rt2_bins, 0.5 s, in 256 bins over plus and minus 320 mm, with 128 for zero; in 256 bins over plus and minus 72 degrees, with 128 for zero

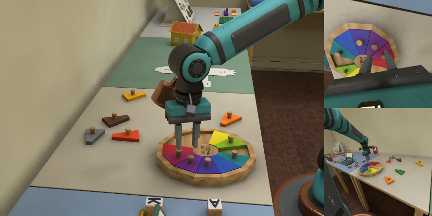R 465 438 86, 0 0 -100, 78 62 0, 34. Camera 117 1372 632, 37 -83 -41, -91 -41 0

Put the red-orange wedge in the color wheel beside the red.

0 176 107 128 128 129 124 176
